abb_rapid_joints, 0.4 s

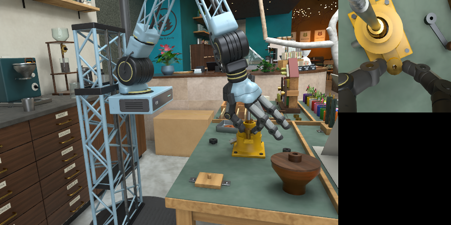R joints 20 28 -20 119 42 43 -43, 563 -262 106, 19 25 -95, 88 -48 5, 21, tips 0 -24 175, 30 112 167, 0 21 177, -30 111 168. Torso joints 480. Camera 544 -1110 349, -28 94 -21, 96 27 -6
MoveAbsJ [19.5,28.3,-20.1,118.7,42.5,43.2,-42.9], vmax, fine, tool0;
g_MoveTo 20.9;
Set_thumb [0.0,-23.6,175.3];
Set_index [30.3,112.0,167.2];
Set_middle [0.0,20.6,177.4];
Set_ring [-30.3,111.2,167.6];
Set_torso [479.7];

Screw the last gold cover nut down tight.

MoveAbsJ [13.1,25.1,-25.0,125.8,53.6,31.7,-20.9], vmax, fine, tool0;
g_MoveTo 6.1;
Set_thumb [0.0,-6.2,168.8];
Set_index [30.3,99.3,174.0];
Set_middle [0.0,-6.3,165.6];
Set_ring [-30.3,99.2,174.9];
